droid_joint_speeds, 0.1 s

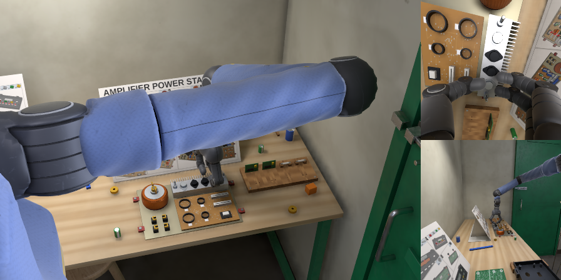R joints 66 85 -94 112 -61 -13 109, 511 -621 50, 6 1 -100, 100 7 6, 16, tips 0 -21 158, 15 19 160, -15 18 160. Torso joints 831. Base. Camera -591 -313 1180, 73 -21 -65, -28 -96 -1

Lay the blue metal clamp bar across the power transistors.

[0.01, -0.28, 0.14, 0.21, -0.26, -0.13, -0.36, 0.88, 0.000, 0.000, 0.009, 0.000, 0.000, 0.000, 0.000, 0.000, 0.000, 0.004, 0.000, 0.000, 0.00]
